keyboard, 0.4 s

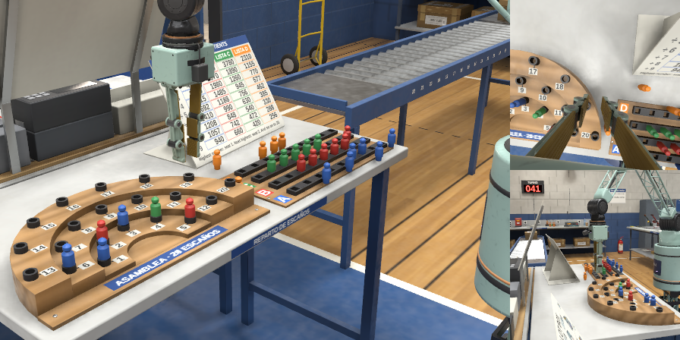R -158 534 1399, -1 100 -1, 64 1 77, 34. Base. Camera 1487, 0 39 92, 100 0 0

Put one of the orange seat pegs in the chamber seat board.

> d36 f5 w86
